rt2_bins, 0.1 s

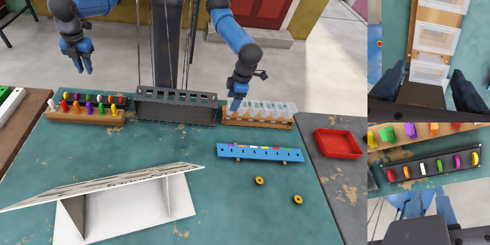R 401 -272 181, 0 0 -100, -2 -100 0, 24. L 430 320 101, 0 0 -100, 100 0 0, 72. Base. Camera 1032 87 692, -62 4 -78, -3 100 8

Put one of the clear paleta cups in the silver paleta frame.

0 128 128 128 128 128 128 191 128 128 128 128 128 128 117 128 128 128
